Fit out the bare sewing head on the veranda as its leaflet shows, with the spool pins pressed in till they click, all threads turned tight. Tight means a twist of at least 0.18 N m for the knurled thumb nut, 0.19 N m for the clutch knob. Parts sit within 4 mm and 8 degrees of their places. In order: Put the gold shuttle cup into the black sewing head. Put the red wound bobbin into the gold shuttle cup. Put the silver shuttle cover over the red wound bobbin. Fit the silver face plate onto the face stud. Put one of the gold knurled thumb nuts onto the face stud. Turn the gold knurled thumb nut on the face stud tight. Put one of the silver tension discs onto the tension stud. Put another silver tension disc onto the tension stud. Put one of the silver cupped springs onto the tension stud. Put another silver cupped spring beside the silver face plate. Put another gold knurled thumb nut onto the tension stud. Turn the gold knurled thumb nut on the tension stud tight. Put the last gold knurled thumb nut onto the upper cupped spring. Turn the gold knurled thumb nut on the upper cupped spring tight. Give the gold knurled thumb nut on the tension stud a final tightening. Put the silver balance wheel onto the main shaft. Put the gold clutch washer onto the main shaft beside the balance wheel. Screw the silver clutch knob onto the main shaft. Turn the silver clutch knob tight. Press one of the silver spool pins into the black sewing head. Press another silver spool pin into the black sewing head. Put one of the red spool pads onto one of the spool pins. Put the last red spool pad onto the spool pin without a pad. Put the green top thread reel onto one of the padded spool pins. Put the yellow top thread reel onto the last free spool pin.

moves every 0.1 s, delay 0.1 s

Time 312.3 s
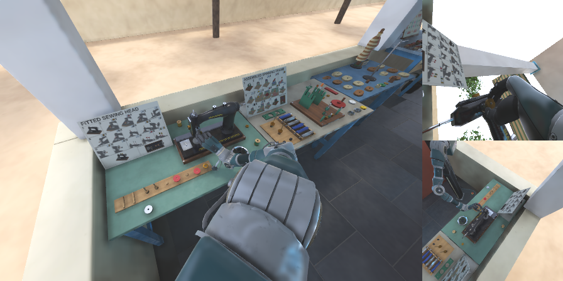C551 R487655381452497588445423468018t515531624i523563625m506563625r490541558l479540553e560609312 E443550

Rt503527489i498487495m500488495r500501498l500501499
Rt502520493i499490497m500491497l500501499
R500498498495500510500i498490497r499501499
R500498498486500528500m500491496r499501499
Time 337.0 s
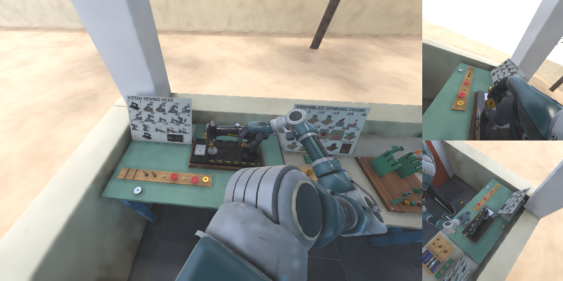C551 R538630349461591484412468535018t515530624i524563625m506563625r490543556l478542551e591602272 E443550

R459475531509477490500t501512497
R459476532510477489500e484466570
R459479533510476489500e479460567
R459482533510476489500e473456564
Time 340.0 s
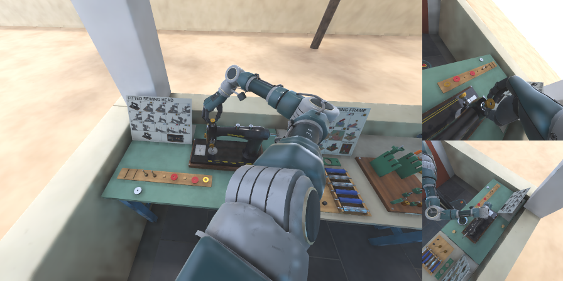C551 R505624378501600499402500481018t515529624i524562625m506562624r490543556l478542551e577574322 E443550

R501500498500549500500e523518471
R501500498501550500500
R501500498501550500500e514511479
R500500498501549500500
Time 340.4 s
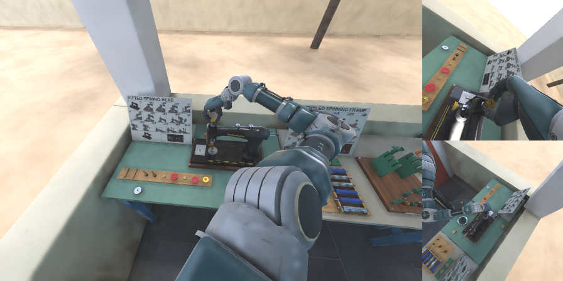C551 R505624378501600499413501550018t515530624i524563625m506563624r490543556l478542551e585580311 E443550

R500500498500548500500
R500500498500548500500
R499500498500549500500
R499500498500550499500
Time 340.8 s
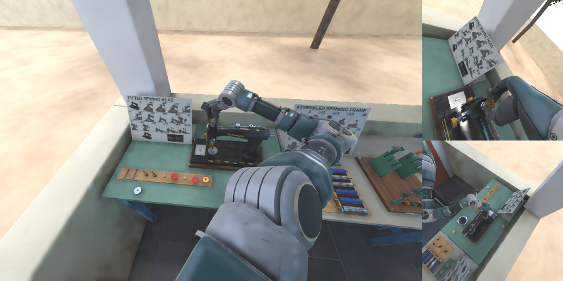C551 R505624378500600499465501594018t515530624i524563625m506563624r490543556l478542551e584582312 E443550

R499500498500551499500t503512497
R499500498500551499500
R499500498500546499500
R499500498500541499500
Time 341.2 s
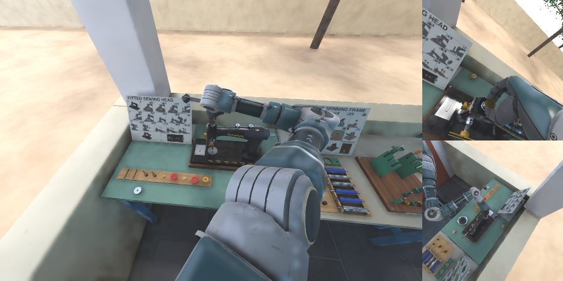C551 R504624378499600499534501594018t514530624i524563625m506563624r490543556l478542551e574574324 E443550

R500499499499537499500
R501499499499535499500e461417530
R502499499500534499500
R500499499500534498500
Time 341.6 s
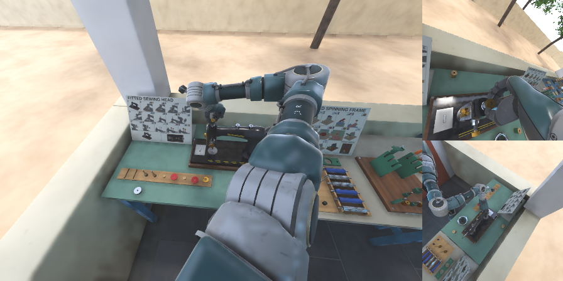C551 R505624378500600500575500566018t515530624i524563625m506563624r490543556l478542551e559546336 E443550

R500499499499540499500
R500499499499546500500
R500499498499549500500
R500499498500548500500t504511497e462486505
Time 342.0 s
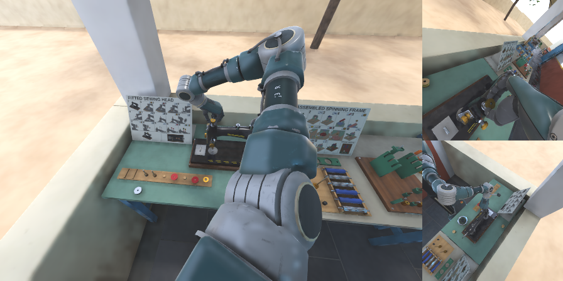C551 R506624378501600500600499509018t515530624i524563625m506563624r490543556l478542551e542536340 E443550

R500499498500532500500e471486502
R500498498500513500500t503511497m500495499
Rt502511497i498493498
hold
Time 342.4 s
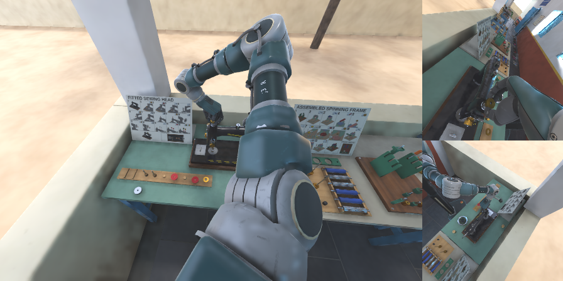C551 R506623378501600500598499480018t517530624i524564625m506563625r490543556l478542551e535532340 E443550

R500499499500500500500
hold
R500499499500499500500t501506499i499496499m500497499
R501498499500497500500t500501500i500499500m500499500
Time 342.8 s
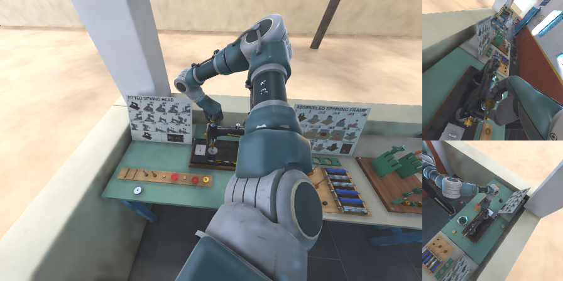C551 R506623378501600499598499480018t516530624i523564625m506563625r490543556l478542551e535532340 E443550

R501498499500491500500t500499500i500501500m500501500
R501499499500482500500t500499500i500502500m500502500
R501499499501469500500t500498500i500502500m500502500
R501499498500455501500t500498500i500503500m500502500
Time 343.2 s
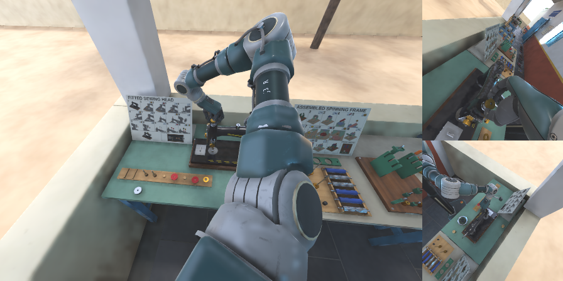C551 R506623379501600499600499506023t516528624i524566625m506566626r490543556l478542551e539531339 E443550

R501499497500448500500t500495500i500504500m500505500r500498502l500499501
R501499497500450500500t499496500r500498506l501498505
R499499498501453500500r500500505l500499503e534500488
R498500498501453500500i500501500r500500503l501498504e523481485
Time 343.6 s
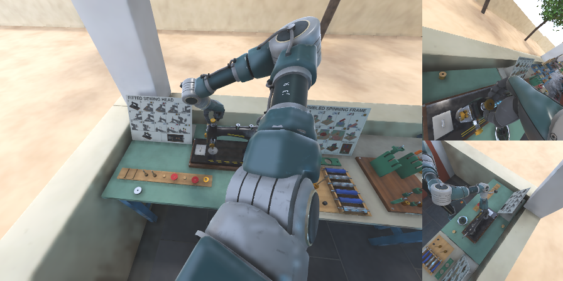C551 R505623378500600499577501564031t516524624i524570625m506570626r490541560l478540554e550532337 E443550

R498499498500452500500i500501500r500500502l501498503e515468482
R499499498500450500500r500500502e512466480
R501499498500447500500r500500502l500500502
R502499498500444500500r500500502e508470481
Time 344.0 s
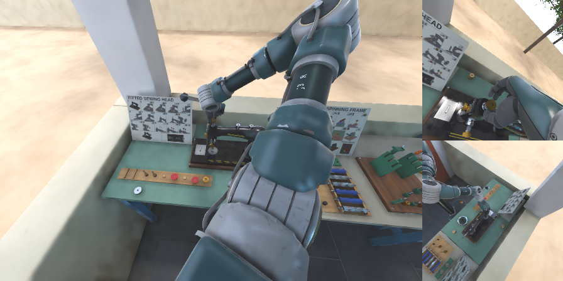C551 R504624378501600499505501600032t515523624i524571625m506571626r490541563l479538558e559519328 E443550

R502499499500443501500r500500502
R502498500500443501500r500500502l500500501
R502499500500443501500
R501498500501443500500r500499501
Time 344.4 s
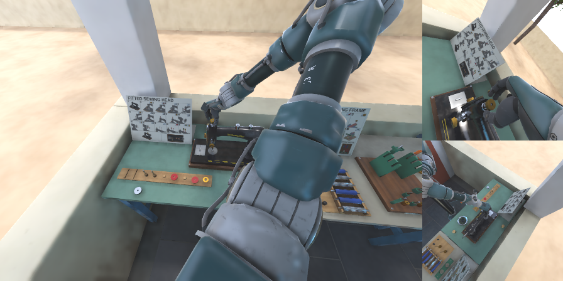C551 R504624378501600499438501578032t515523624i524571625m506571626r490541565l478539559e559512324 E443550

R501499500500443500500e487510512
R500498500500443500500
R501499500499443500500
R500499500499443500500
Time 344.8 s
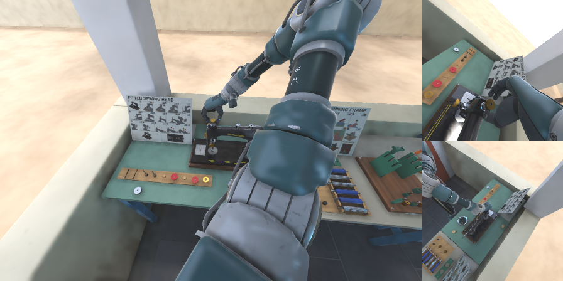C551 R505623378501600501400501507032t515523624i524571625m506571626r490540566l478539559e554514327 E443550

R500500500499443500500e483535523
R500500500500443500500
R500499499500443500500
R500499498499443500500e458522517
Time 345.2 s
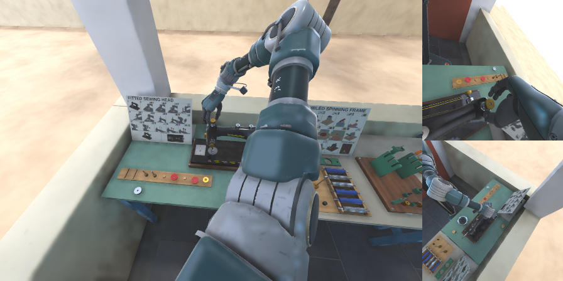C551 R506623378501600501435501424032t515523624i524571625m506571626r490540566l478539559e544528337 E443550

R500499498499443500500
R498500498500443500500
R499501498500443500500
R499500497500455499500
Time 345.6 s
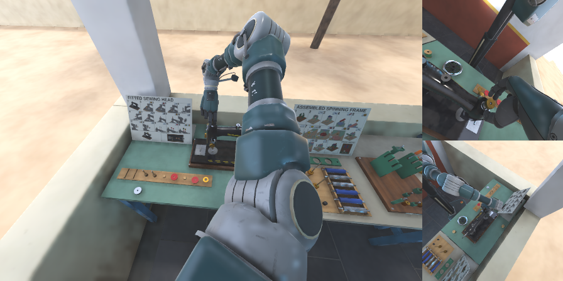C551 R506623378500600500512500401032t515523624i524571625m506571626r490540566l478539559e528531340 E443550

R500500497499477499500
R501499498500494500500
hold
hold
